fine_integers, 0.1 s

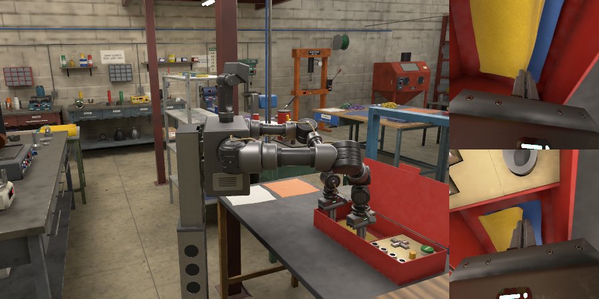R 594 -168 40, 11 4 -99, -94 -33 -11, 2. L 528 10 41, 10 3 -99, -94 -33 -11, 2. Base. Camera 18 -1470 773, 1 97 -25, 100 -2 -3
59393,-16835,4028,-24882,17584,-988,246,52810,966,4147,-24889,17674,-991,232,0,0,0

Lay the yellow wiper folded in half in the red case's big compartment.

59183,-16827,3894,-24943,17603,-928,468,52666,867,3931,-25024,17599,-914,57,-4,0,-4
